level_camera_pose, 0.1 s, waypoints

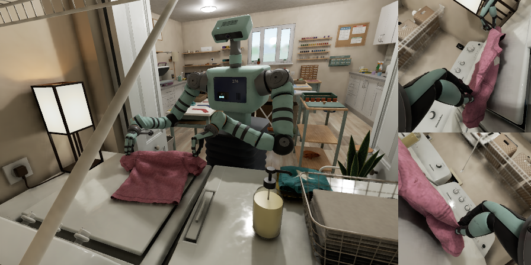R -349 384 805, -13 81 -57, 3 -57 -82, 0, tips 14 32 106, 18 43 106, 6 42 107. L -37 384 756, -25 87 -44, 74 46 49, 0, tips 13 -31 105, 19 -42 106, 2 -41 105. Base. Camera 470, -2 35 94, 100 6 0
R413596451487581443503443418000t500500500i500500500m500500500 L491596439475587456574546549000t500500500i500500500m500500500 B500500500

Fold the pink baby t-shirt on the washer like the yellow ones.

R414602457486577438504438421000t502528487i498483492m498489494 L492602445473582450572552546001t502474489i496518491m502508496
